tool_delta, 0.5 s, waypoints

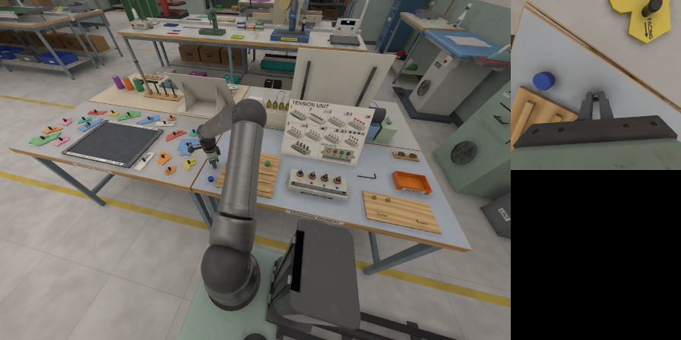R -226 722 639, 0 100 0, -40 -1 92, 11. Base. Camera 736, 0 77 64, 100 0 0

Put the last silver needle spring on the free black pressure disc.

R492494472500500508496
